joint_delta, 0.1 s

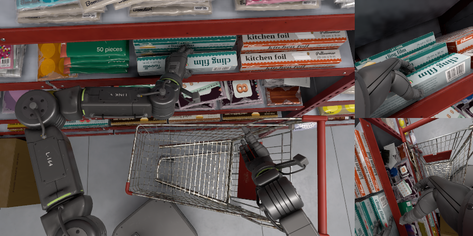R joints 98 16 -90 96 -101 52 1, 531 154 1286, 25 94 -22, 25 -28 -93, 75, tips 13 -4 105, 18 83 105, 3 83 105, -11 84 102, -23 83 88. L joints 85 79 -91 117 20 -70 110, 563 426 1222, 56 6 -83, -54 -73 -42, 42, tips 13 -14 105, 20 -70 106, 6 -69 104, -9 -36 47, -19 -35 42. Torso joints 898. Camera 303 165 1986, 16 19 -97, 78 -63 0

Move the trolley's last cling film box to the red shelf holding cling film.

R500500500500500500500501t500500500i500501500m500500500r500500500l500500500 L501496501495513499491485t503477494i498511499m500510498r500500500l500500500
